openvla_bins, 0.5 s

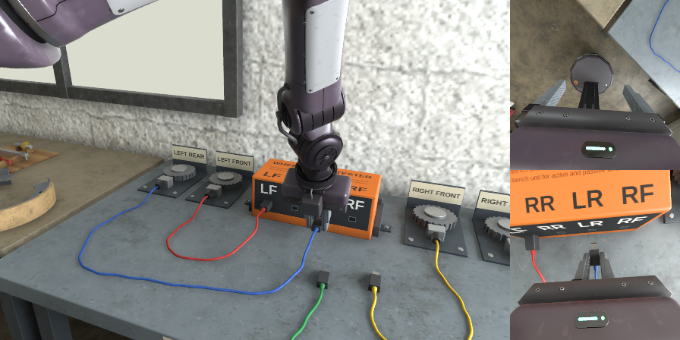R 121 100 729, 14 69 71, 93 15 -33, 18. L -492 -2 463, -1 92 38, 97 -8 22, 110. Base. Camera 1242, 1 -92 -38

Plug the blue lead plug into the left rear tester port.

134 123 144 123 128 131 0 128 128 128 128 128 128 255 128 128 128
